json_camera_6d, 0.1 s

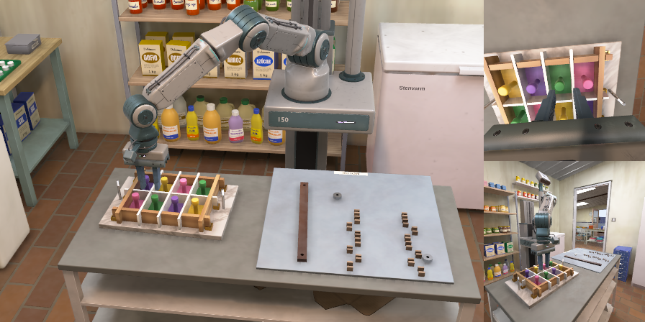R -248 64 1593, 3 84 53, -98 -7 17, 29. Base. Camera 1009, -3 -84 -54
{"arm": {"position": [-0.248, 0.064, 1.593], "rotation": [-0.187, 0.531, -0.827, -0.982, -0.075, 0.174], "gripper": 0.029}, "base": [0.000, 0.000, 0.000]}

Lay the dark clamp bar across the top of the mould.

{"arm": {"position": [-0.184, 0.061, 1.583], "rotation": [-0.178, 0.532, -0.828, -0.983, -0.070, 0.167], "gripper": 0.039}, "base": [0.000, 0.000, 0.000]}
